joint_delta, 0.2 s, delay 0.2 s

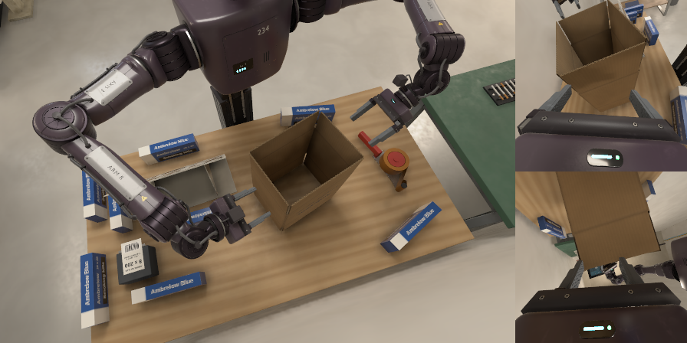R joints 113 64 -126 93 -27 65 65, 502 -184 392, -12 89 -43, -98 -4 19, 66. L joints 96 77 -95 106 -59 47 21, 452 210 384, -3 -80 -60, -93 25 -29, 110. Torso joints 859. Base. Camera 674 -261 1069, -35 16 -92, 48 88 -3

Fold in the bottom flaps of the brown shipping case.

R611600531694334357398500 L692382510594341398275500 T501 B500500500
